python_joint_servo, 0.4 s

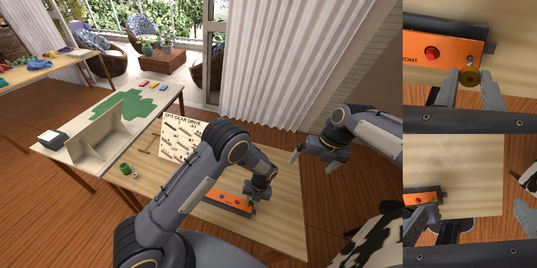R joints -5 22 1 87 -21 74 12, 483 -239 1121, 0 0 -100, 0 -100 0, 110. L joints -41 66 -8 87 -1 48 43, 383 -95 873, -21 -1 -98, 6 -100 0, 27. Torso joints 580. Base. Camera 49 27 1597, 66 25 -71, 35 -94 0
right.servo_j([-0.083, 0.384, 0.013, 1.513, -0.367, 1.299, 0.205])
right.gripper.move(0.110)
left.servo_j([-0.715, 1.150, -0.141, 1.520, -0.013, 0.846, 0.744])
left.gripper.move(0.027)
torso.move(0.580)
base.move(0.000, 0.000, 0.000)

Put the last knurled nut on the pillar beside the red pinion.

left.servo_j([-0.708, 1.171, -0.141, 1.514, -0.014, 0.831, 0.740])
left.gripper.move(0.000)
